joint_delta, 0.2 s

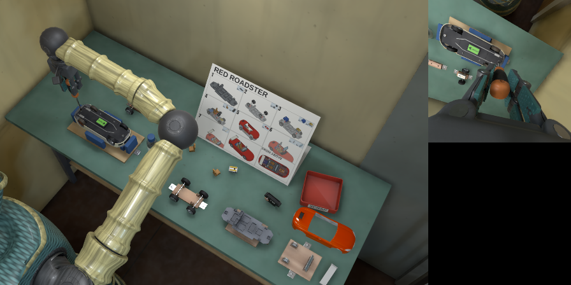R joints 109 9 93 94 109 93 -99, 631 209 1002, 1 3 -100, -8 100 3, 28. Torso joints 458. Camera -39 -687 2355, 45 22 -87, 47 -88 1

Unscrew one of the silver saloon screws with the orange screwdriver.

R499500499500500499499491
